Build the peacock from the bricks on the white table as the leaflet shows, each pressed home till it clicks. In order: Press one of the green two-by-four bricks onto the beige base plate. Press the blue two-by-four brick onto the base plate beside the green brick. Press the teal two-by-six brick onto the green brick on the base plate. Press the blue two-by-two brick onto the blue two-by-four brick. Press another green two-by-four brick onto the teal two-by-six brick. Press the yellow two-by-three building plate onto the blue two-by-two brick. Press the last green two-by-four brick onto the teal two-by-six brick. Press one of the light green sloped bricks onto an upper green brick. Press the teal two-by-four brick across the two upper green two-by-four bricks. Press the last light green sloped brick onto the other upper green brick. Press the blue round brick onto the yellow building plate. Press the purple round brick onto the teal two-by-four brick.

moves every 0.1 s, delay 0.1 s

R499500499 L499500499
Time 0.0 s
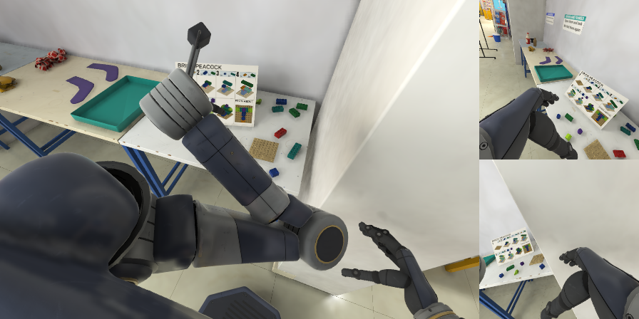C550 R567617282435552555559490580096t515488623i521606624m504606625r487607622l472604602e525627197 L477569352537568563587498452096t515512623i521394624m504394625r487393622l472396602e532587280 E533550

hold
Li501500500r500511501l500502501
Li502500500m501500500r500542494l502524507
Lm502500500r502564467l506554496
Lr503552448l507562468
Li501500500r502525456l504538454
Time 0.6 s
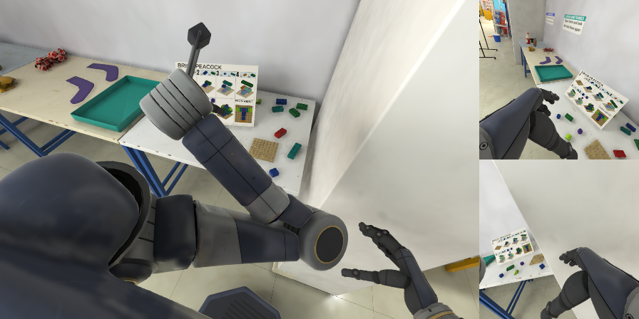C550 R567617282435552555559490580096t515488623i521606624m504606625r487607622l472604602e525627197 L477569352537568563587498452096t515512623i523395624m505394625r488436614l474422609e532587280 E533550

Ll502512462
Lr500500495l500500484
Lr500499495l501500494
R499503498499500498500 Ll500500498
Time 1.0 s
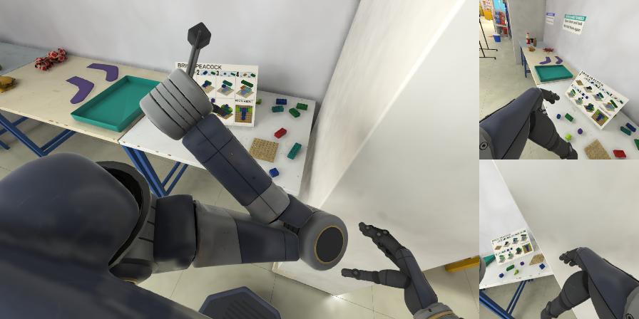C550 R567617282435552555559490580096t515488623i521606624m504606625r487607622l472604602e525627197 L477569352537568563587498452096t515512623i524395624m506394625r490461570l479461562e532587280 E533550

R498509495498499495500
R496516492496498490500 L499499499
R495524489494498485500
R494528487493498480500
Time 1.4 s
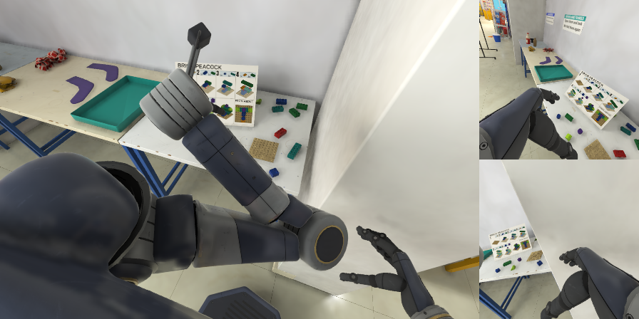C550 R566622280438559552557488581096t515488623i521606624m504606625r487607622l472604602e523626195 L477569352537568563587498452096t515512623i524395624m506394625r490460567l478461560e532587280 E533550

R493529487493497476500e482481472
R492529488493496474500e484477465
R492529487493497474500
R492529487494497474500
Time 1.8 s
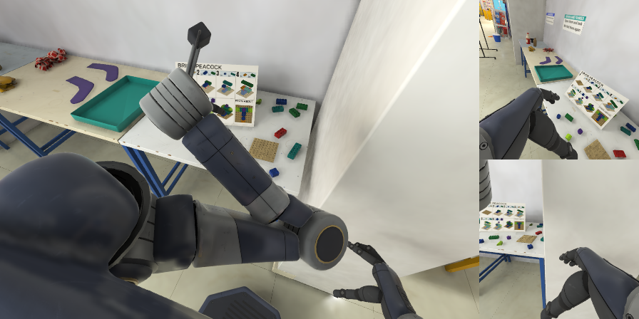C550 R565635275461582542547479585096t515488623i521606624m504606625r487607622l472604602e515618184 L477569352537568563587498452096t515512623i524395624m506394625r490460566l478461560e532587280 E533550

R492530487495497473500
R493530487497497475500
R493528488498498479500
R495524489498499485500
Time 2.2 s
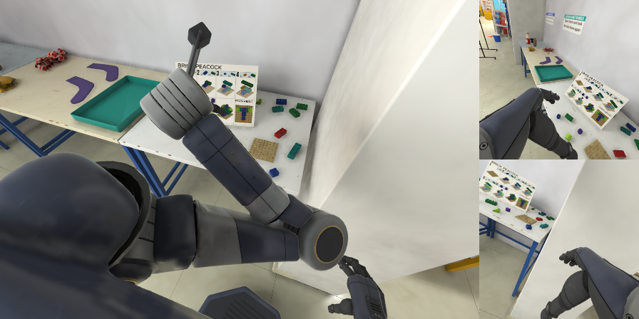C550 R563649269494594535533469589096t515488623i521606624m504606625r487607622l472604602e508603170 L477569352537568563587498452096t515512623i524395624m506394625r490460566l478461560e532587280 E533550

R497518492499499490500
R498510495500499494500
R499504498500500498500
R500500499
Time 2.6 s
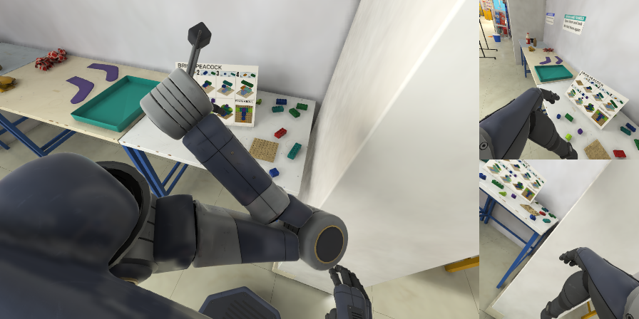C550 R562658265510594533525466590096t515488623i521606624m504606625r487607622l472604602e511598163 L477569352537568563587498452096t515512623i524395624m506394625r490460566l478461560e532587280 E533550

hold
hold
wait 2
R499499500
hold
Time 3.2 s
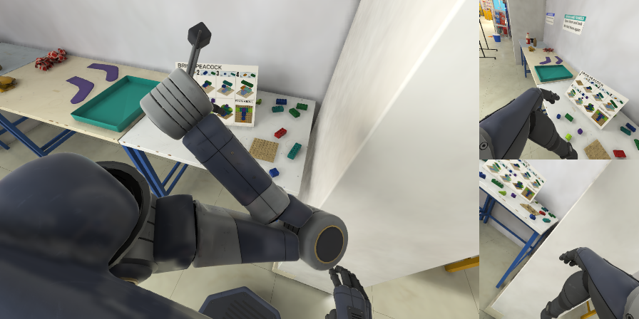C550 R562658265510594533526466590096t515488623i521606624m504606625r487607622l472604602e511598163 L477569352537568563587498452096t515512623i524395624m506394625r490460566l478461560e532587280 E533550

hold
hold
B501502499
B502507496
B504513492
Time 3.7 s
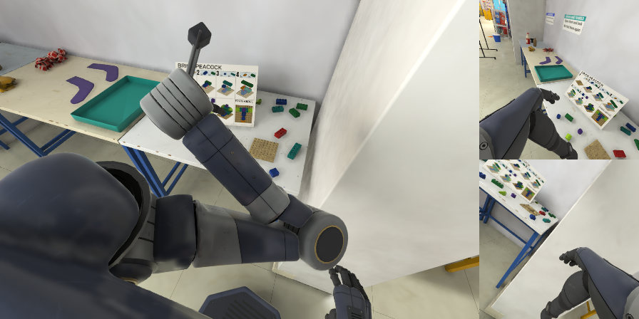C550 R562658265510594533526466590096t515488623i521606624m504606625r487607622l472604602e510598163 L477569352537568563587498452096t515512623i524395624m506394625r490460566l478461560e532587280 E533550

R498499501 B506520487
B508526483
B509533480
B511538477
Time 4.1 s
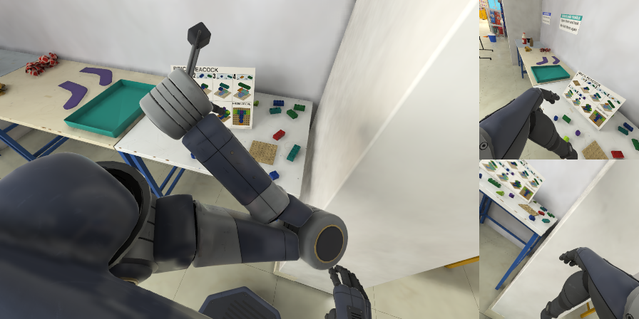C550 R562657266509594533526466590096t515488623i521606624m504606625r487607622l472604602e510598164 L476569352537568564588498452096t515512623i524395624m506394625r490460566l478461560e531587281 E533550

B513543473
B515548469
B517553466
B518556464
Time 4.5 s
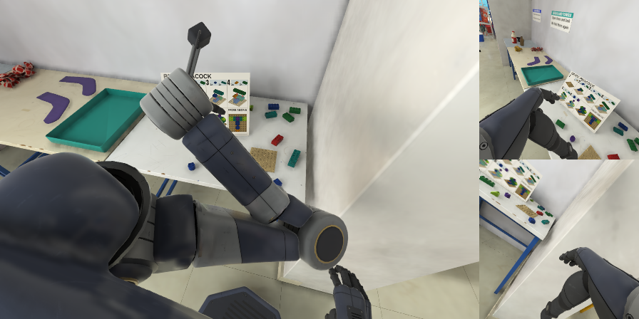C550 R562657266509594533526466590096t515488623i521606624m504606625r487607622l472604602e510598164 L477569352537568564587498452096t515512623i524395624m506394625r490460566l478461560e531587281 E533550

B519559463
B520563461
B521565459
B521566458
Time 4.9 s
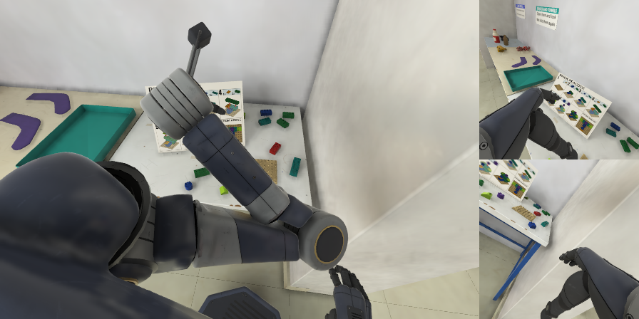C550 R562657266510594533526466590096t515488623i521606624m504606625r487607622l472604602e510598164 L477569352537568563587498452096t515512623i524395624m506394625r490460566l478461560e532587281 E533550

B521567457
B522568457
B522568457
B521567458
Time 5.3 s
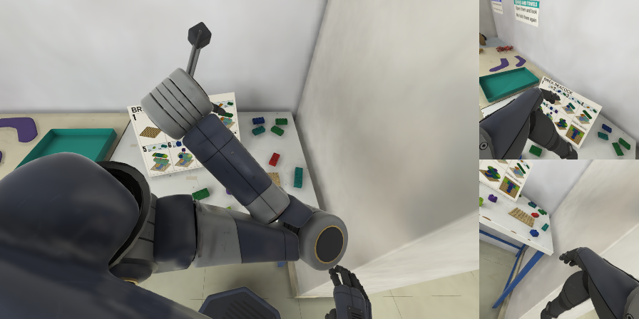C550 R562657265510594533526466590096t515488623i521606624m504606625r487607622l472604602e511598164 L477569352537568563587498452096t515512623i524395624m506394625r490460566l478461560e532587280 E533550

B521565459
B520563460
B519560462
B518556464
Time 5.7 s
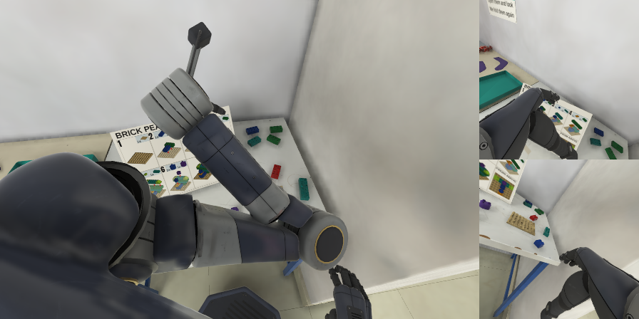C550 R562657265510594533526466590096t515488623i521606624m504606625r487607622l472604602e511598163 L477569352537568563587498452096t515512623i524395624m506394625r490460566l478461560e532587280 E533550

B517553466
B515549469
B513544473
B512538476
